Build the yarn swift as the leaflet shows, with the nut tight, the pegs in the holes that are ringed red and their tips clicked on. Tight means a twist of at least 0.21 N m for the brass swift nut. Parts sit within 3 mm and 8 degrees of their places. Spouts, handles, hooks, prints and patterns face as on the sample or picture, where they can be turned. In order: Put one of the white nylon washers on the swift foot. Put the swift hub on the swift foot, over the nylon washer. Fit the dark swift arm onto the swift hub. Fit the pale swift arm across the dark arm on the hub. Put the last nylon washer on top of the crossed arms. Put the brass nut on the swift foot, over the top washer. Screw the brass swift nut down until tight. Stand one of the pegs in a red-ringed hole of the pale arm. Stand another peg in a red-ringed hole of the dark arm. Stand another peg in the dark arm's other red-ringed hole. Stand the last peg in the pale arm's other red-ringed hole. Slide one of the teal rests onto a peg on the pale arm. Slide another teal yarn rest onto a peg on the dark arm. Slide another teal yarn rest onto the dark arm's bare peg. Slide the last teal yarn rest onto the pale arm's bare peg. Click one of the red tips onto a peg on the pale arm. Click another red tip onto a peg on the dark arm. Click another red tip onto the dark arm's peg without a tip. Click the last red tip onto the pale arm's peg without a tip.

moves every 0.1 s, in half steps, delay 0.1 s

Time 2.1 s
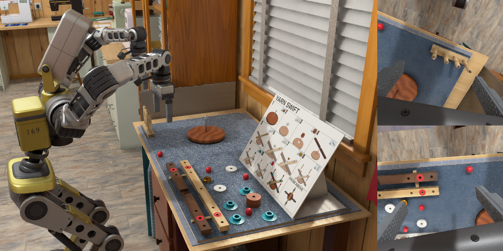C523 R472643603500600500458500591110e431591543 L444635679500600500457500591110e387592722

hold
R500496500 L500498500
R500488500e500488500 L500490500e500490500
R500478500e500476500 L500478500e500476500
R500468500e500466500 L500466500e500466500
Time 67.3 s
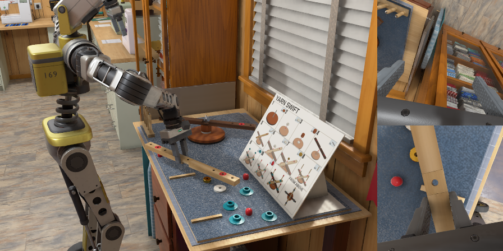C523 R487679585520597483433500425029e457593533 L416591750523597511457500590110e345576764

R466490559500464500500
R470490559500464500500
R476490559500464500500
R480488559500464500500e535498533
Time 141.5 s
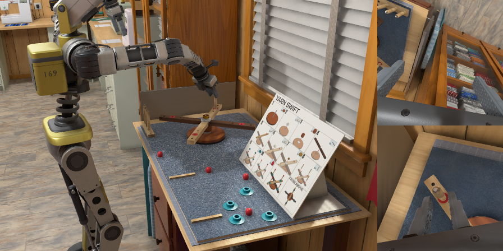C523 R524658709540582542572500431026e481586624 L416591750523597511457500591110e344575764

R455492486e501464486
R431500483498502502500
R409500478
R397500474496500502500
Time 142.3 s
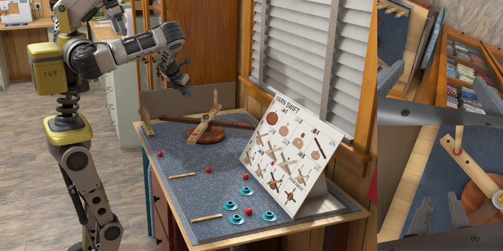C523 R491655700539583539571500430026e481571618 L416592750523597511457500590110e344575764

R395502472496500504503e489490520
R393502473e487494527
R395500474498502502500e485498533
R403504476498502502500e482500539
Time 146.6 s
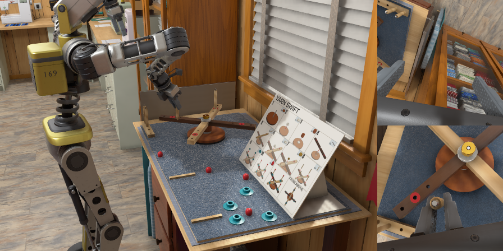C523 R486659671538586535567500426013e485573597 L416591750523597511457500591110e344575764

R601490470500502498500e499518436
R601492474500504498500e496504460
R603492480e497498480
R605492486500502500500e499510486
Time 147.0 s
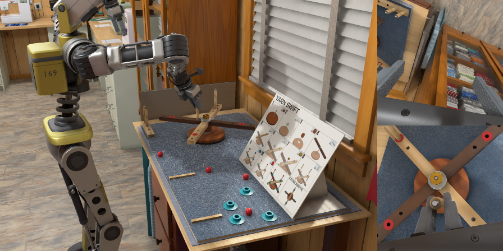C523 R508657664539586534565500424013e485576583 L416592750523597511457500591110e344575764

R606494490500502500500e502520492
R606496492500504498500e504522508
R604496496
R602496498500502500500
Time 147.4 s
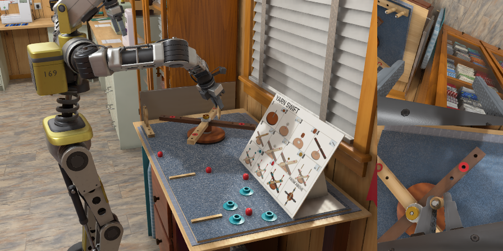C523 R531656662540586533564500423013e486579582 L416591750523597511457500590110e344575764

R596496498500502500500
R586500498500502498500
R558512500500502498500
R530522499
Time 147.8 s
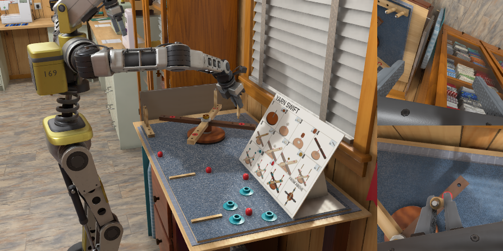C523 R551656662540586532562500422013e487584589 L416591750523597511457500590110e344575764

R512518499
hold
hold
hold
R498508500
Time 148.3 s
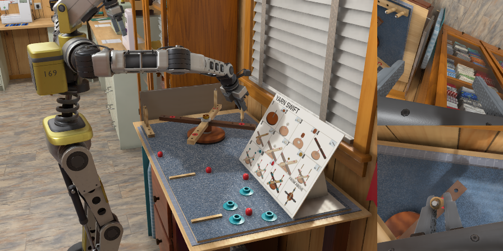C523 R553659662541586532562500422013e487588592 L416591750523597511457500590110e344575764

R498516500
R498520500
R498516500
R500510500
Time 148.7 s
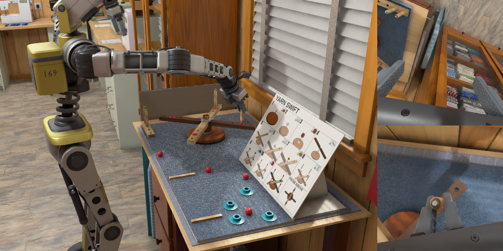C523 R553662662540586532562500422013e487589592 L416591750523597511457500590110e344575764

R500504500
hold
hold
R500508500
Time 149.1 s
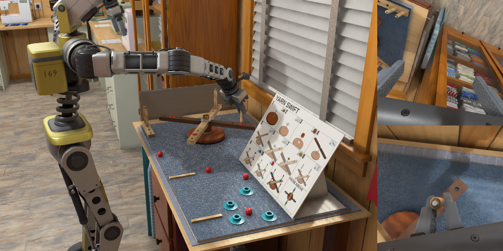C523 R553663662541585532562500422013e487590592 L416591750523597511457500590110e344575764

R500516500
R500520500
R500520500
R500518500
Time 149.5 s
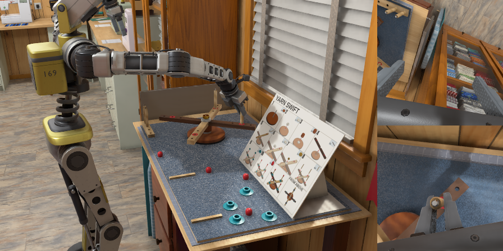C523 R553665662541585533562500422013e487591593 L415591750523597511457500591110e344575764

hold
hold
hold
R498502500
R500498500498500502513
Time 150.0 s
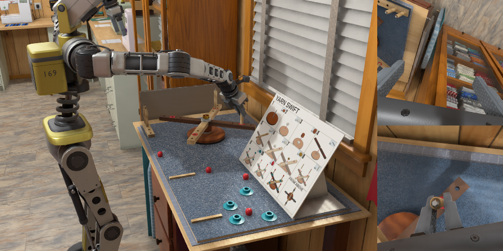C523 R553666662541585532562500422013e487592593 L415591750523597511457500590110e344575764

hold
R500498500500500500500
R498498500
hold
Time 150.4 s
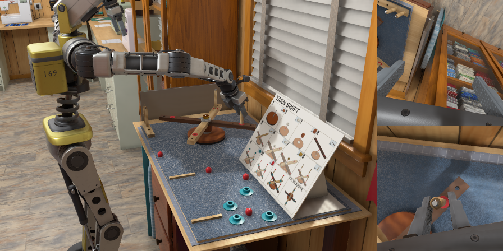C523 R552666662540586532562500422026e487591593 L416591750523597511457500590110e344575764

hold
hold
R492480492
R481458485
R477448481
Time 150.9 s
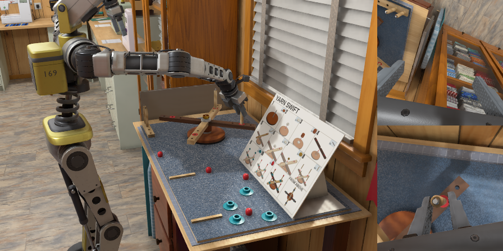C523 R552664661540586532562500422026e487590592 L416592750523597511457500590110e344575764

R475452483e497460468
R470472495500498500500
R460490512500496500500
R439500525500494502500
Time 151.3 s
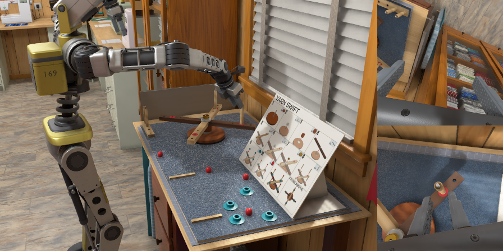C523 R546654658541585532563500422026e486582584 L416592750523597511457500590110e344575764

R417500536500490500500
R404502540500488500500
R400502540500490500500
R400502540500490502500e499482516
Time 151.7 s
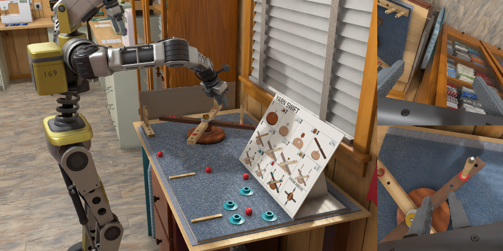C523 R530654665538585535568500426026e486579584 L416591750523597511457500590110e344575764

R400500540500488502500e501488524
R400500540500488500500e501494528
R400502542500490500500
R400502540500490500500
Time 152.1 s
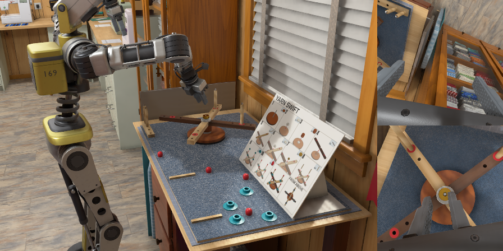C523 R508654674535585538573500432026e486576588 L416591750523597511457500591110e344575764

R400500540500490500500
R400502540500488502500e498500554
R400502542500488502503
R400500542500490500500
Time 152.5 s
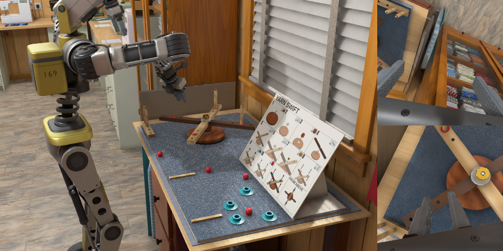C523 R486655683532586541578500438026e486577598 L416591750523597511457500591110e344575764

R400500540500490500500
R400500540500488500500e483506575
R402502538500488500500e479502575
R409504536500490500500
